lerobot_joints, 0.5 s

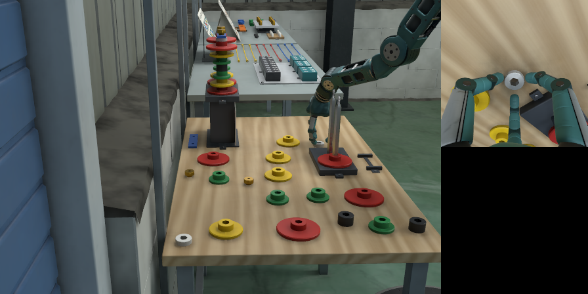R joints 35 23 46 -24 -34 -143, 446 -286 29, 0 1 -100, -56 83 1, 45, tips 0 -31 152, 27 15 152, -26 15 152. Torso joints 812. Base. Camera 351 1512 650, 23 -91 -35, -97 -25 -1
{"j1.pos": 35.0, "j2.pos": 23.3, "j3.pos": 45.8, "j4.pos": -24.2, "j5.pos": -33.7, "j6.pos": -142.9, "grip.pos": 30, "thumb_x.pos": 0.0, "thumb_y.pos": -30.8, "thumb_z.pos": 152.2, "index_x.pos": 26.5, "index_y.pos": 15.3, "index_z.pos": 152.0, "middle_x.pos": -26.4, "middle_y.pos": 15.2, "middle_z.pos": 152.0, "t1.pos": 811.7, "forward.pos": 0.0, "left.pos": 0.0, "turn_left.pos": 0.0}

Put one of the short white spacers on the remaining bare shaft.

{"j1.pos": 35.1, "j2.pos": 25.4, "j3.pos": 38.8, "j4.pos": -27.7, "j5.pos": -29.3, "j6.pos": -138.8, "grip.pos": 14, "thumb_x.pos": 0.0, "thumb_y.pos": -23.4, "thumb_z.pos": 152.4, "index_x.pos": 20.1, "index_y.pos": 11.7, "index_z.pos": 152.5, "middle_x.pos": -20.0, "middle_y.pos": 11.6, "middle_z.pos": 152.6, "t1.pos": 811.7, "forward.pos": 0.0, "left.pos": 0.0, "turn_left.pos": 0.0}
